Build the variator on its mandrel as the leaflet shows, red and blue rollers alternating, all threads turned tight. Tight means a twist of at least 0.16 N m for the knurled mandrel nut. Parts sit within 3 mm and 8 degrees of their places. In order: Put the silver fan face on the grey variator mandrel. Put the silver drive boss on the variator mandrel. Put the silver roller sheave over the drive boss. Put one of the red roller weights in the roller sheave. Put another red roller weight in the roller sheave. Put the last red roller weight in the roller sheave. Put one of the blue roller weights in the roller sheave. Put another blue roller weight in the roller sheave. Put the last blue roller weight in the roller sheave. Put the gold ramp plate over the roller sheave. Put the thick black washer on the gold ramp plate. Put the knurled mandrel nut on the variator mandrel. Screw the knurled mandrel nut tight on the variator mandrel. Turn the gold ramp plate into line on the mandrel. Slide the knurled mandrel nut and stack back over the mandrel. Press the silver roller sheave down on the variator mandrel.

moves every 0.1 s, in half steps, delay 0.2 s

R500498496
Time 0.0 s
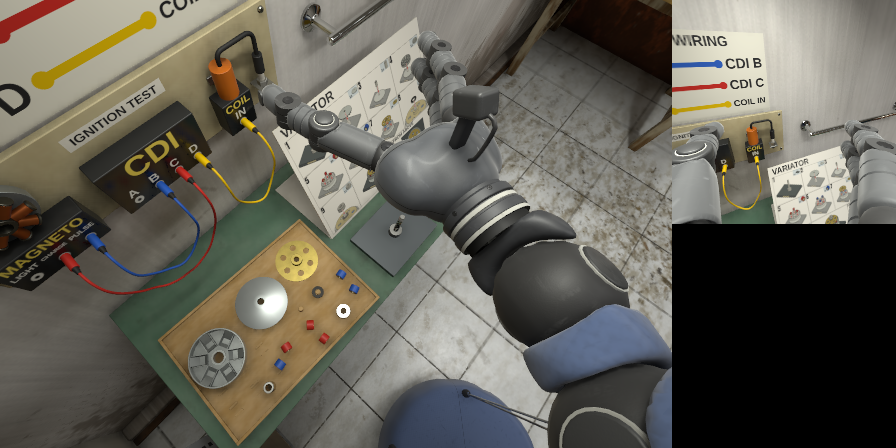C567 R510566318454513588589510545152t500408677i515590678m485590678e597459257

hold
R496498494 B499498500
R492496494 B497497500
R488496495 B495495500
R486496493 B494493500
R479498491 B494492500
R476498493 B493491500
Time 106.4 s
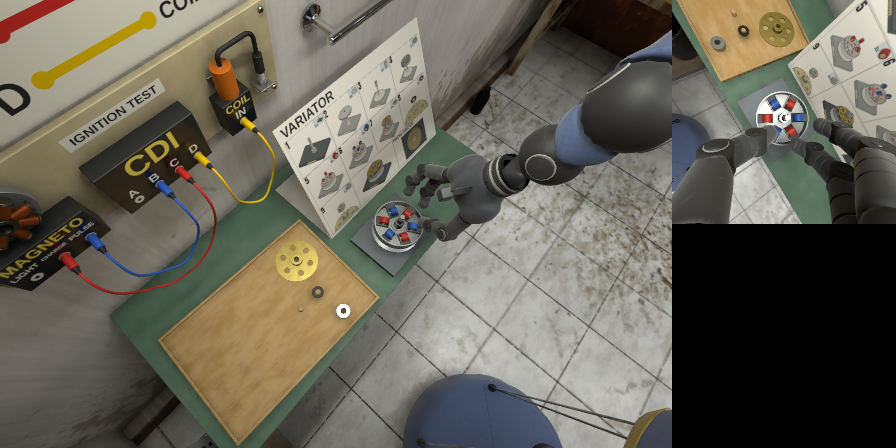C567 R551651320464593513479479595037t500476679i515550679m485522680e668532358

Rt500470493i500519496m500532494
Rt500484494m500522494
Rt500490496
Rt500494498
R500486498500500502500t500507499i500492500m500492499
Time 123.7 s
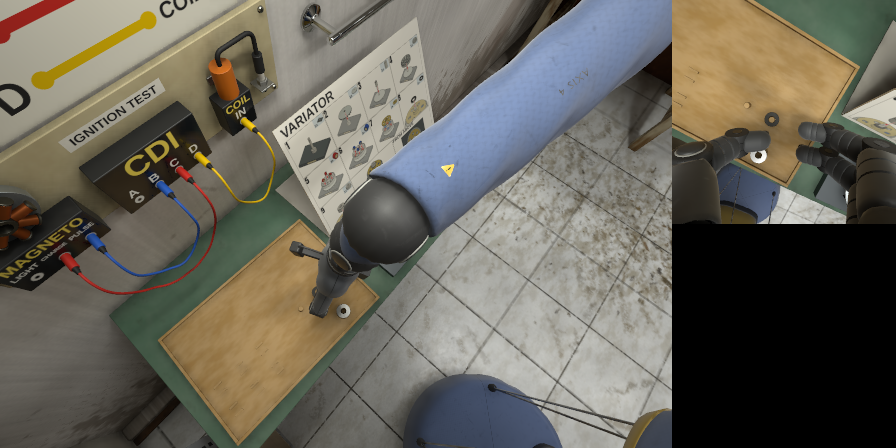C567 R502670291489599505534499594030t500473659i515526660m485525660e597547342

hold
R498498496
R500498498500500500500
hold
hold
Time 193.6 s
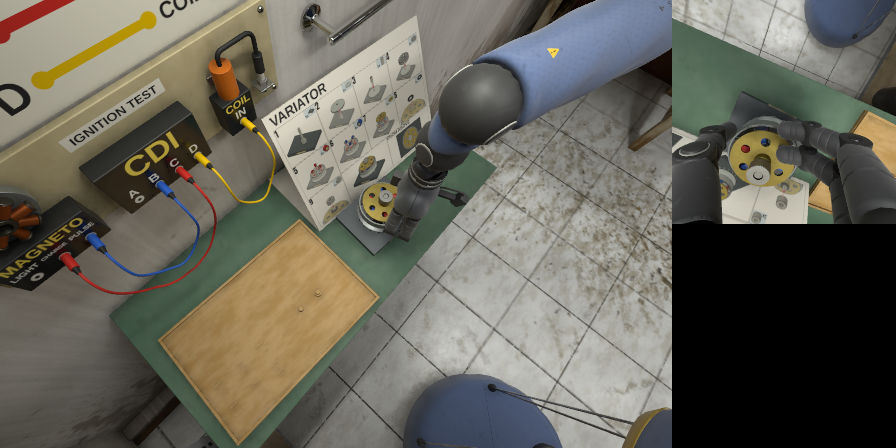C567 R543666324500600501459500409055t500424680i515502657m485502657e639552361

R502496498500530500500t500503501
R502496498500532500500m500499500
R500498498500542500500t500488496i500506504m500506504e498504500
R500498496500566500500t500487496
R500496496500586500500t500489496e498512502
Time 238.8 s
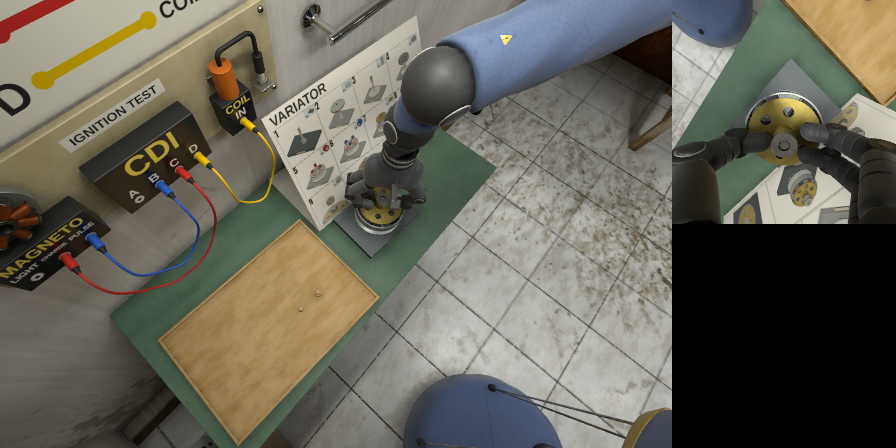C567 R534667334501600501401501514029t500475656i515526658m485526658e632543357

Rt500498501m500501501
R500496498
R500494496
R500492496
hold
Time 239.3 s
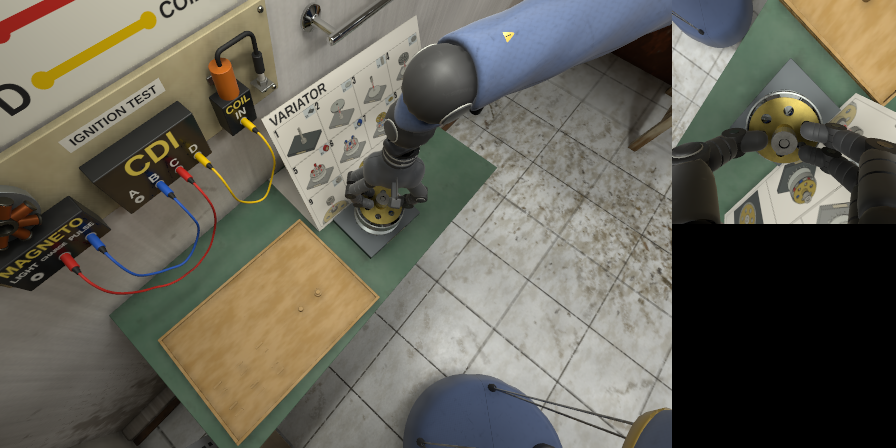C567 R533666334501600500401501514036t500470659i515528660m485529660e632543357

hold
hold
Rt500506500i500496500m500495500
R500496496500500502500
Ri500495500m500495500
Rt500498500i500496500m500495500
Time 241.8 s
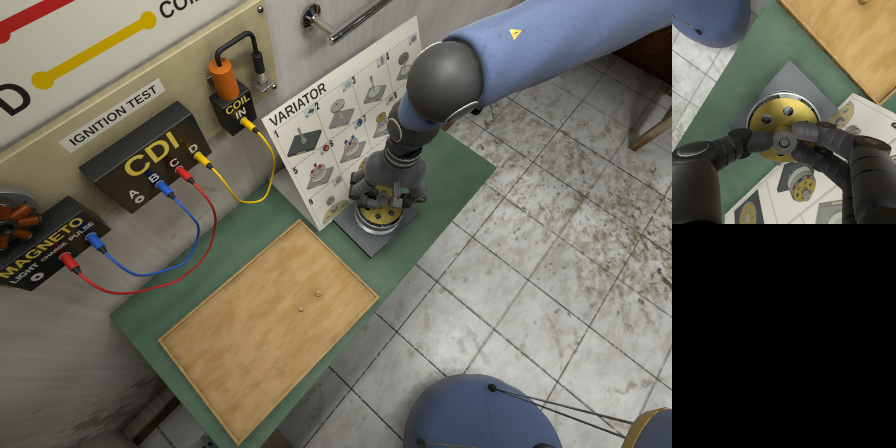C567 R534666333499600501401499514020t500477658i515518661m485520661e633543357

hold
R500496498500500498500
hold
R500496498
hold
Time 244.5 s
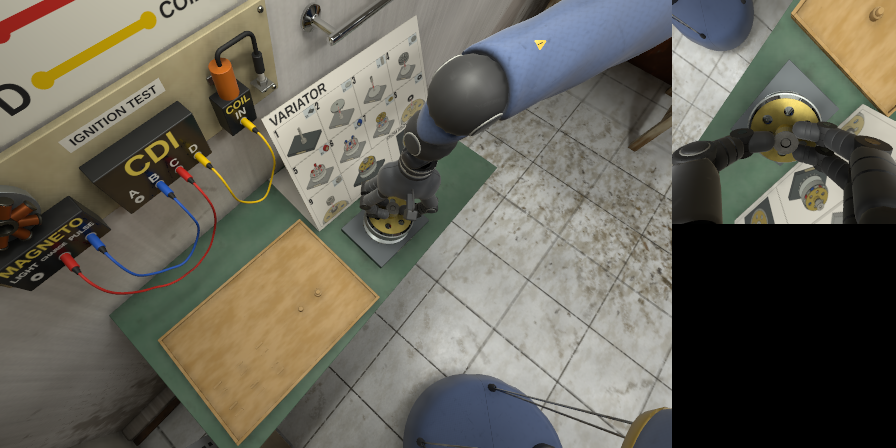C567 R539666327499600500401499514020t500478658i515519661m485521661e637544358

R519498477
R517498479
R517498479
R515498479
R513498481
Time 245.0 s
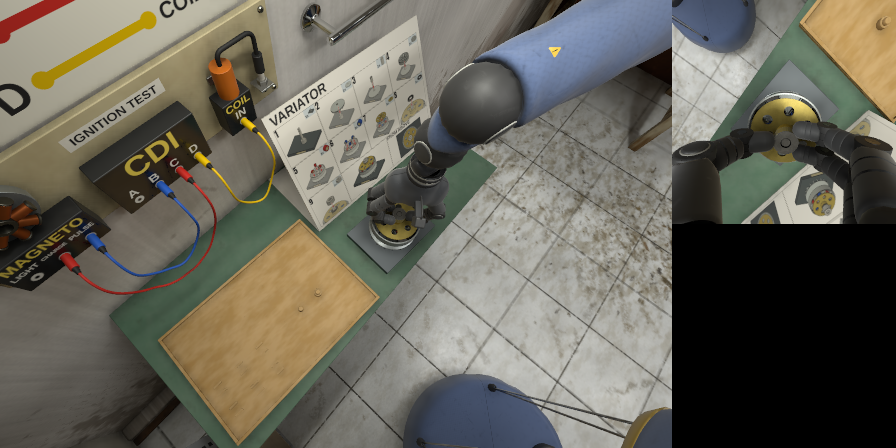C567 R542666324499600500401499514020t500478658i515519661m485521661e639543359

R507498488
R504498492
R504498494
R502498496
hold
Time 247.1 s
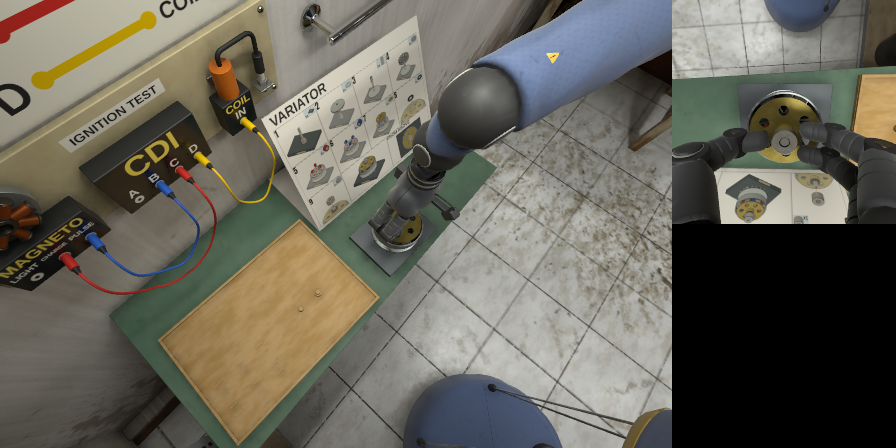C567 R543666323501600500430501429033t500471659i515527660m485527660e636538356

R500498498500404500500
R500496498502404500500e498484492
R500498498500404500500
R500496498500406500500e498482492
R502498498500404500500
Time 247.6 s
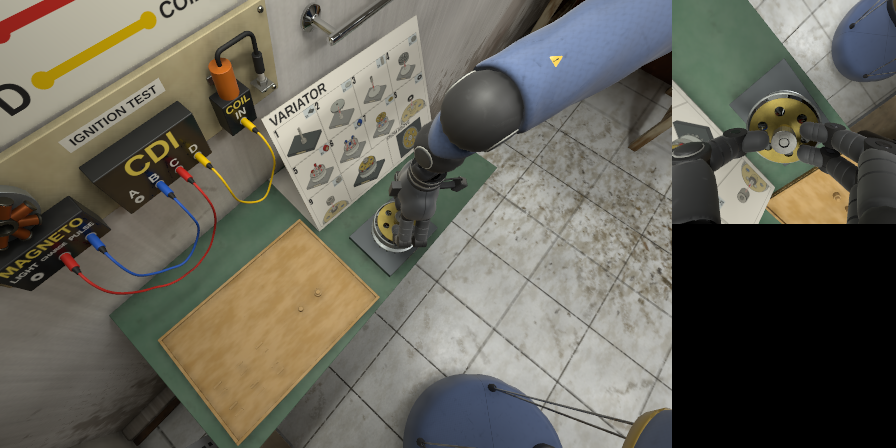C567 R543666323500600501513501401033t500471658i515527660m485527660e635532353

R500496496502404500500e495482490
R500498496502404500500
R500496496500404500500e497482490
R502498498500404500500
R500496498500404502500e499480490
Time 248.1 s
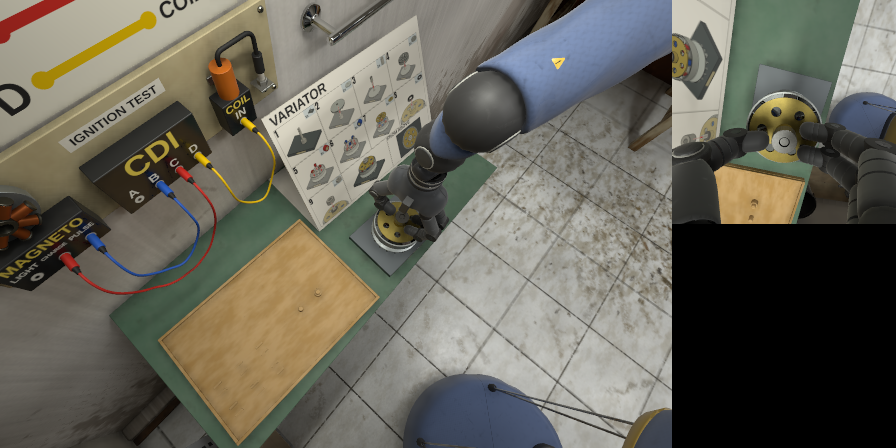C567 R543666323500600501586501448033t500471658i515527660m485527660e634527351

R500496498500404500500
R500496496500404500500
R500498496500410500500
R502496498502432500500e505516510
R502496498502456500500e511538523
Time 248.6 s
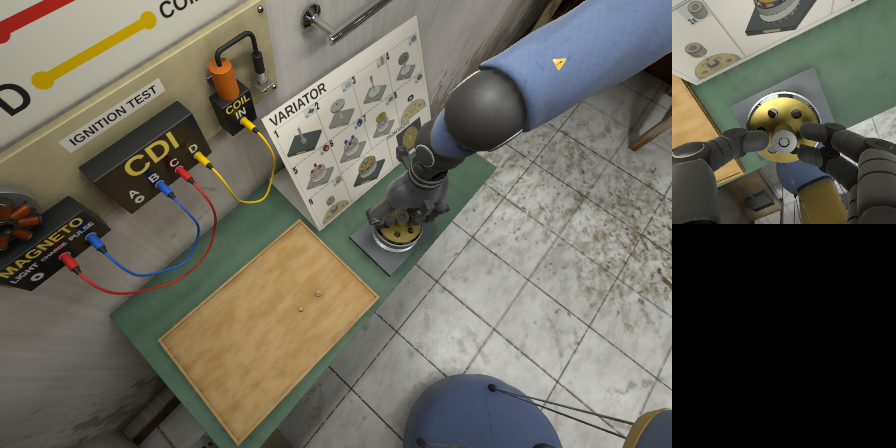C567 R543666323499600499594501535033t500471658i515527660m485527660e633521347

R502498498500480500500
hold
hold
hold
R500498498
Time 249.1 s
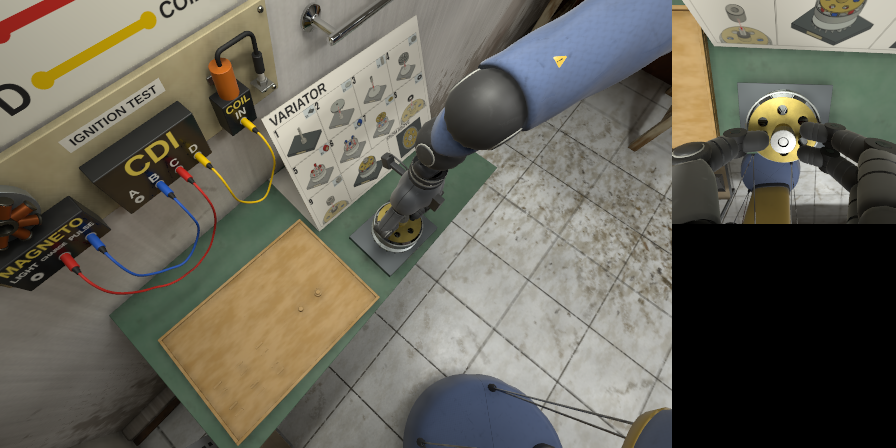C567 R543666323499600499575501566033t500471658i515527660m485527660e634525349

Rt500506500i500495500m500495500
R500498498500502500500e505518512
R500496498500504500500i500495500m500495500e507524516
R500498498500508500500t500498500i500495500m500495500
R500498498500518500500i500495500m500495500
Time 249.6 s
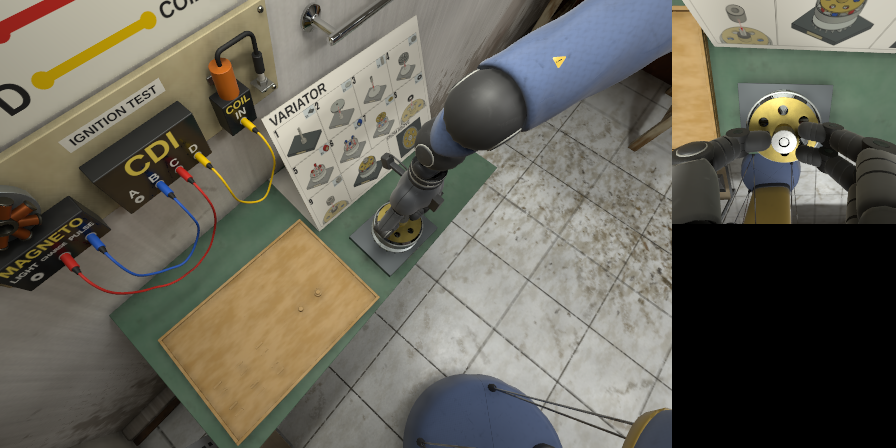C567 R543666323499600499575501566027t500475659i515524660m485524660e635526350

R502498498500536500500i500495500m500495500
R502496498500556500500t500501499i500500499m500499499
R500496496500576500500t500505498i500498498m500498498e505520510
R498498496500588500500t500508496i500496497m500496497
R500498498500592500500t500509496i500494497m500494497e503522510
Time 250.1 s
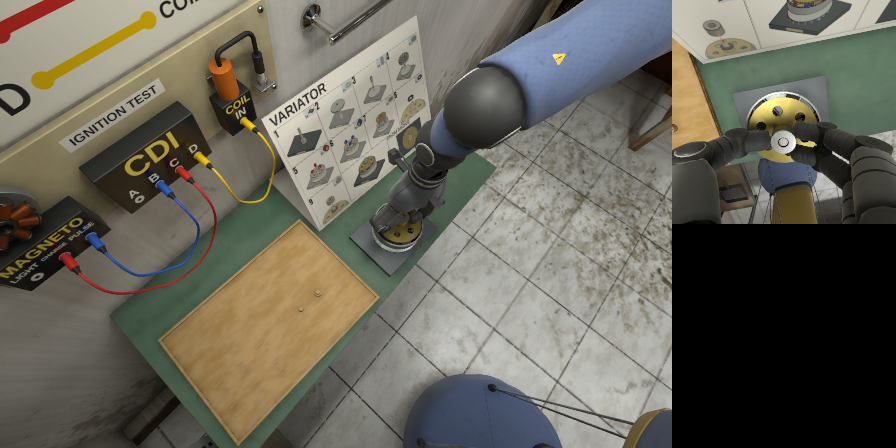C567 R543666323499600499590501543023t500473659i515519660m485519660e636530352

R500498498500594500500t500507497
R500498496500596500500t500508497i500494498m500492497
R500496494500596500500m500490496e501522510
R500498494500580500500
R498496492500554500500
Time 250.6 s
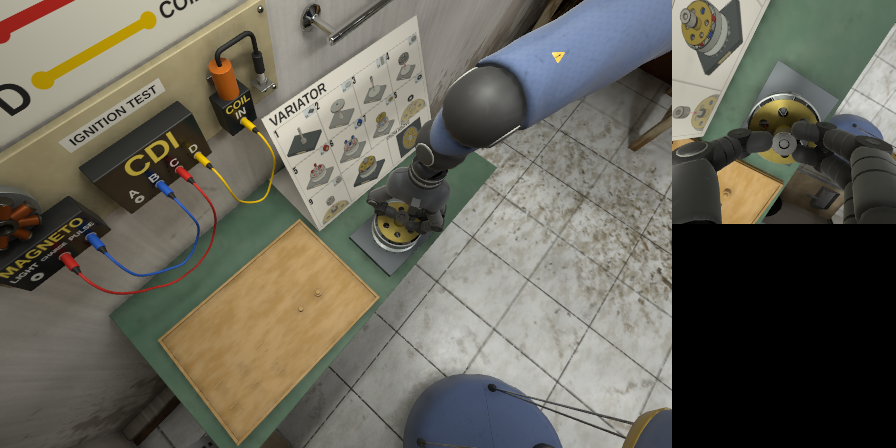C567 R543666323499600500592501460020t500476658i515517659m485521660e637535355

R496496492500536502500
R500498498500484500500
hold
hold
hold
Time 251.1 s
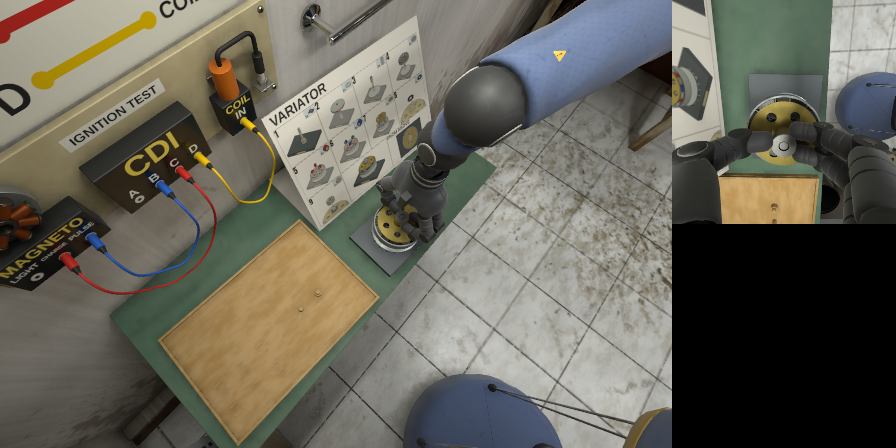C567 R544666324499600500571501429019t500477658i515515658m485520660e638537356

Rt500508497i500498499m500489495
R498498494502502500500t500512495i500495498m500486494
R498496494502510500500t500513494i500494498m500485493
R496496492500518500500t500513494i500493498m500484493e496502500
R495496490500524500500t500513494e496502500
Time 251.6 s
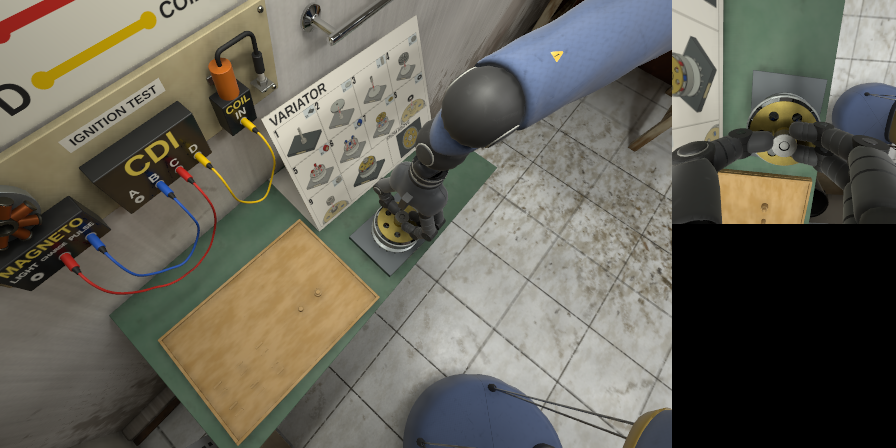C567 R544666324500600501572500431018t500477658i515515658m485520660e637537356

R495496490500530500500e496508502
R493496490500534500500e498510504
R493496490500538502500e498508502
R493496490500540502500t500514493i500495496m500485494e500510504
R491494490500536500500e498512504
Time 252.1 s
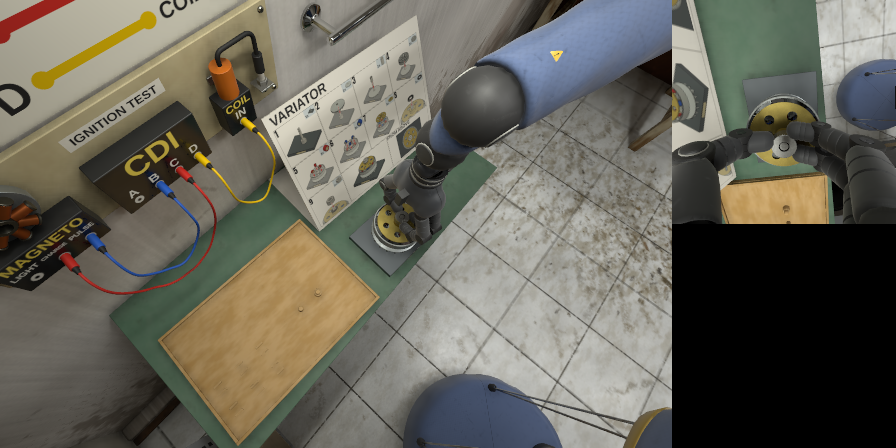C567 R544666324501600500555500417017t500477658i515512658m485521660e637538356

R491494490500530500500
R489494491502522500500
R492494492502512500500
hold
hold
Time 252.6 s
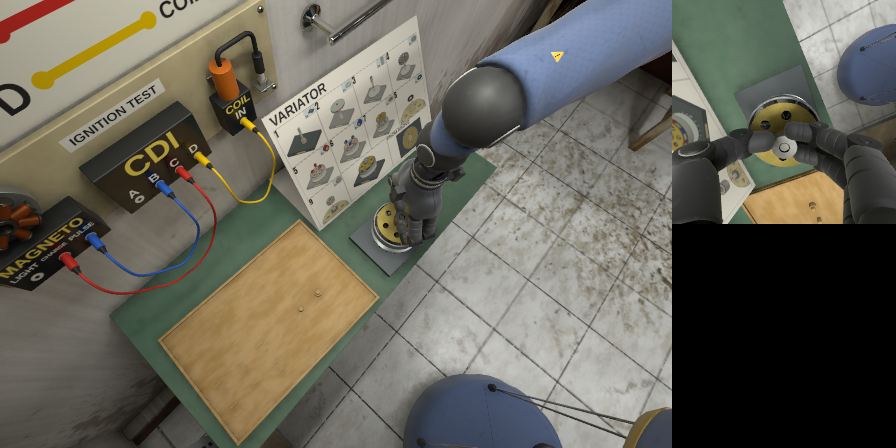C567 R544666323500600500530500405015t500478658i515509657m485521661e638540357

R500498498500500500500
hold
hold
hold
R500498498500500500500
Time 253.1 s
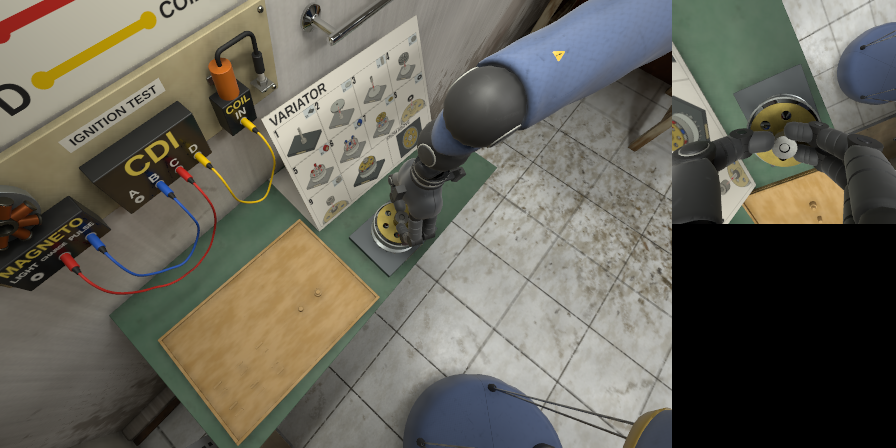C567 R544666323500600500529500404015t500478658i515509657m485522661e638540358

hold
hold
hold
R500498498500500500500
hold
hold
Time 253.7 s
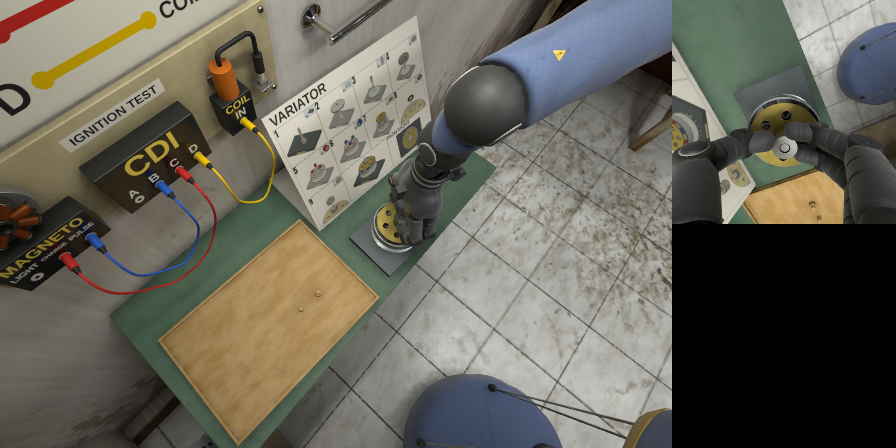C567 R544666324499600500530500405015t500478658i515510657m485522661e639540358

hold
Rt500510495i500498499m500486494
Rt500504498i500499499m500494498
Rt500499500i500501500m500500501
Rt500498500i500502500m500501500
Rt500497500i500504500m500502500
Rt500496500i500505500m500503500
Rt500494500i500514501m500505499
Rt500497500i500516502
Rt500499501i500511503m500501499
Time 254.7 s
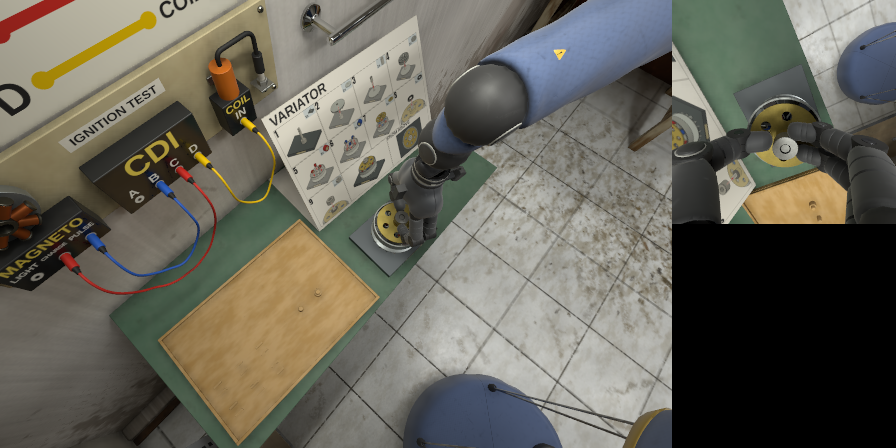C567 R544666324499600499530500404023t500474658i515514657m485526662e639540358

Ri500504502m500498499
R500496496
R496494494502502500500
R492492492502504498500
hold
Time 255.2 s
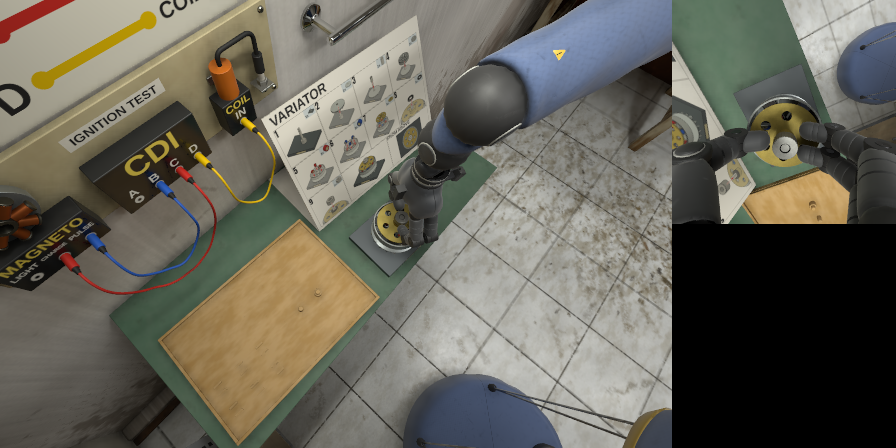C567 R544666324499600500529500404032t500472659i515527660m485527660e639540358

R498496496
hold
hold
R500496496t500506500i500495500m500495500
hold
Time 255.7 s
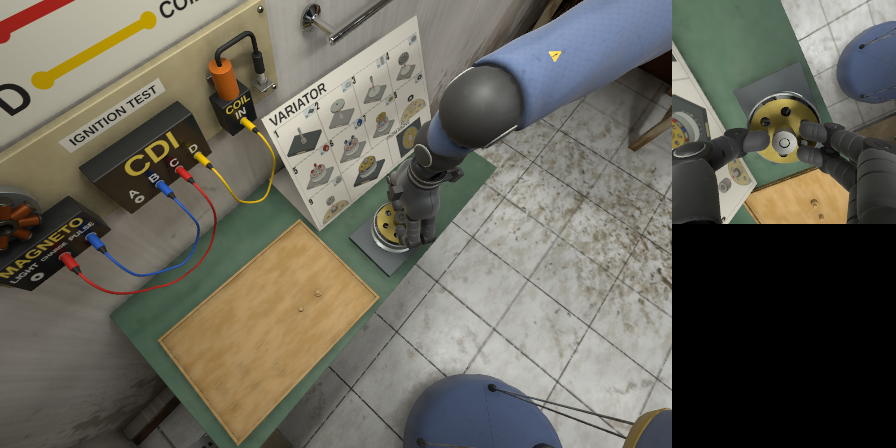C567 R543666323500600500528500404032t500472659i515526660m485527660e637540357

Ri500495500m500495500
R500498496500502500500t500498499i500495500m500495500
R500498496500508500500i500495500m500495500
R500498496500516500500i500495500m500495500
R500498496502522500500t500503499i500499499m500499499
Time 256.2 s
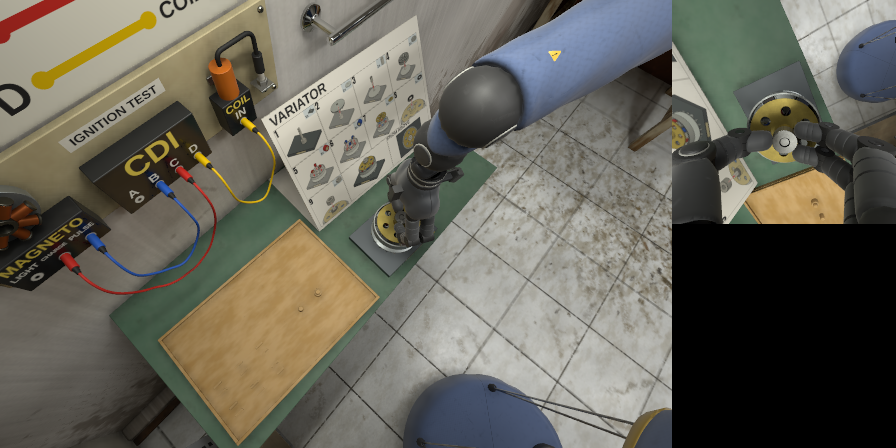C567 R543666323500600500526500404023t500475659i515520660m485520660e637540357

R500498498502524500500t500508497i500496497m500495497
R500498498500524500500t500513494i500492495m500491495
R500496498500524500500t500510495i500493496m500492496
R500496498500522500500t500510496i500492497m500491496
R498496498500518500500t500511495i500492496m500490495e502502502
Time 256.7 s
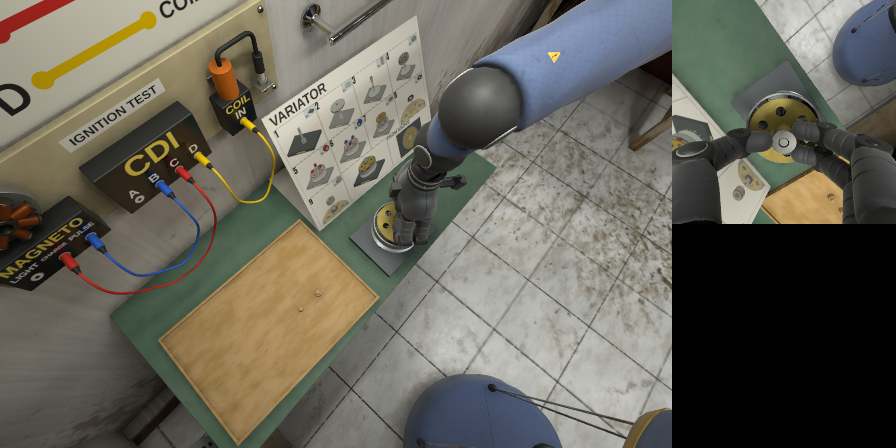C567 R543666323500600500507500400020t500476658i515518659m485519660e637541358

Rt500512494i500491495m500488494
hold
hold
R500498498500500500500
hold
hold
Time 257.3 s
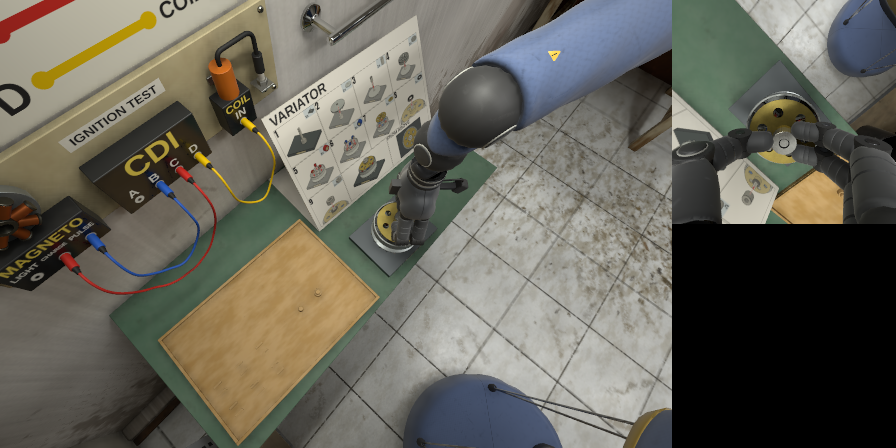C567 R543666323501600500497500400020t500476658i515517660m485520660e637541358

hold
R500498498500500500500
hold
hold
hold
Rt500508497i500494497m500491496
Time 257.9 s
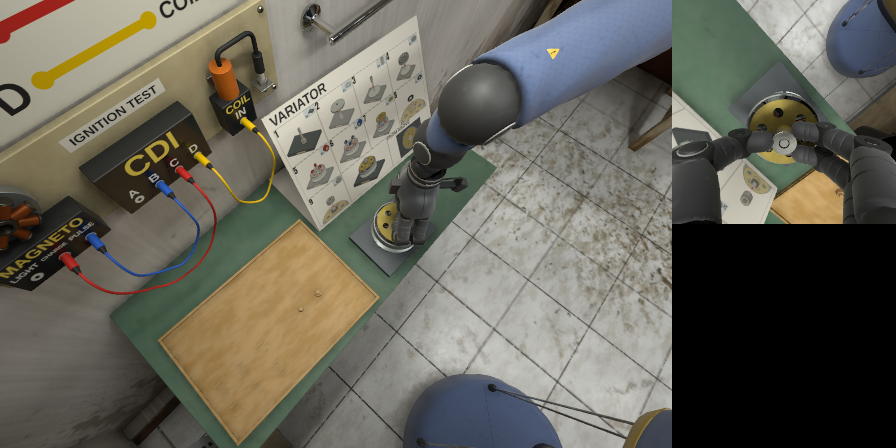C567 R543666323501600499498499400021t500476658i515518660m485520660e638542358

Rt500502499i500498499m500497499
Rt500499500i500501500m500501500
Rt500498500i500502500m500502500
Rt500497500i500504500m500504500
Rt500496500i500504500m500504500
hold
R502496496t500499500i500504500
Rt500501501
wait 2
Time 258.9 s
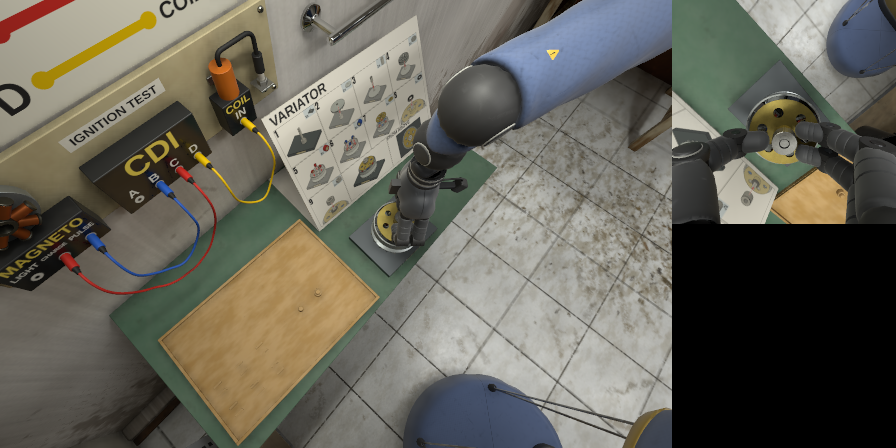C567 R543666323501600499498499400030t500471658i515523660m485525660e638542358

Ri500501500
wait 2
R498478498502502502500t500496500i500505500m500505500
R498454496504504504500t500493500i500507500m500507500
R504422492511502511500
R513402485517500521500e562452494
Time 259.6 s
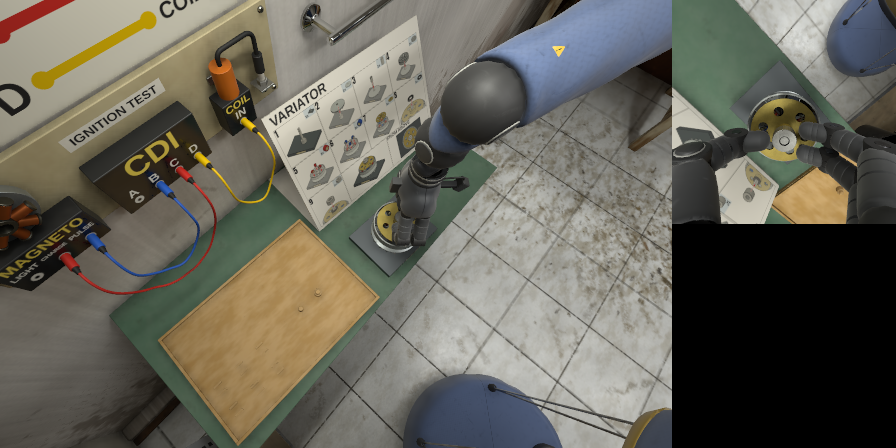C567 R543663323500600500497500400034t500471659i515527660m485527660e638541358

R536400472524500531500e590450497
R556412459526500535500e598462498
R558432457522500529500e584472499
R548450463515500523500
R530466472511500515500
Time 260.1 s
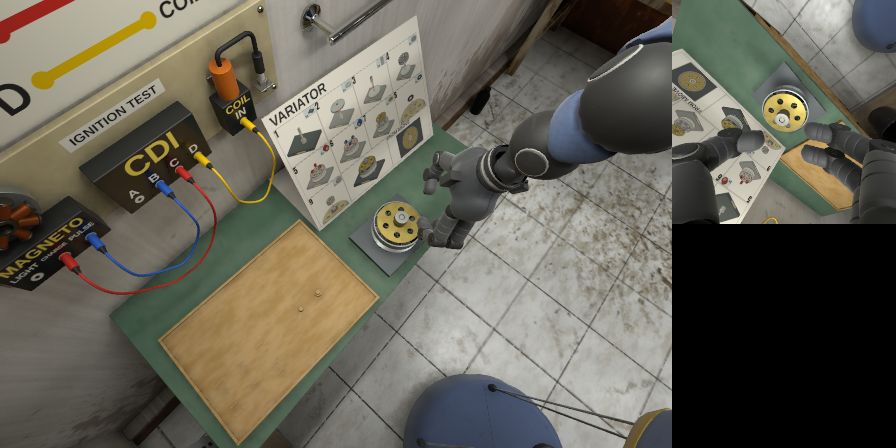C567 R551639317476595518494517402044t500466659i515532660m485532660e656529356

R519480483506500508500
R509490489
hold
R500498496500500500500
hold
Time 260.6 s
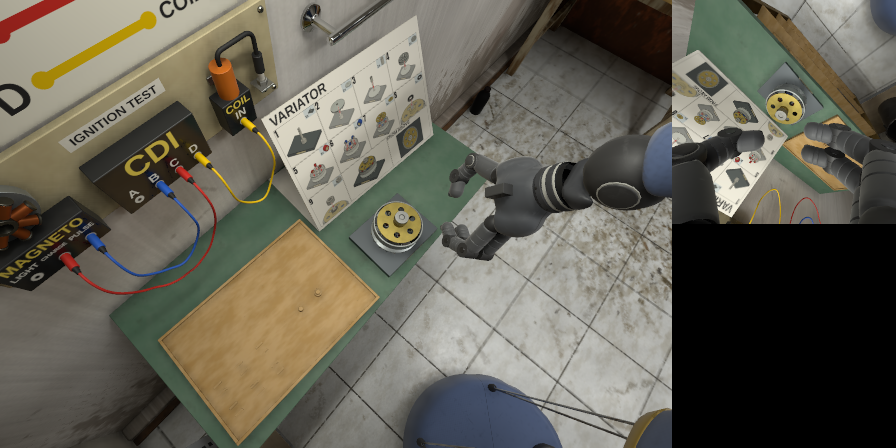C567 R557633312466591525492524403044t500466659i515532660m485532660e665525355

R498498498t500497502i500506505m500506504
R490506505496500492500t500493510i500514518m500514517
R479520513489498485500t500480517i500516515m500516515
R459538526482498473500t500476514i500520510m500520510
R446552535476498465500t500473508i500521503m500521503e430526506
R444560535474498463500t500477502i500524502m500524502e414528501
